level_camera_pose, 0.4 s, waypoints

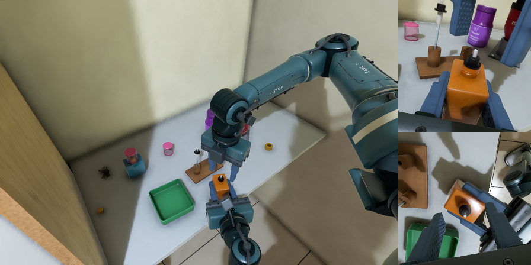R 57 470 366, 0 100 -2, 82 -1 -57, 52. L 52 535 366, -16 17 97, 99 2 16, 37. Base. Camera 573, -1 67 74, 100 1 0
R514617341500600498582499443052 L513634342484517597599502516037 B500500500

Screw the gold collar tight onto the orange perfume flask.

R526605353500600498582499443052 L513634341484518597599502516027
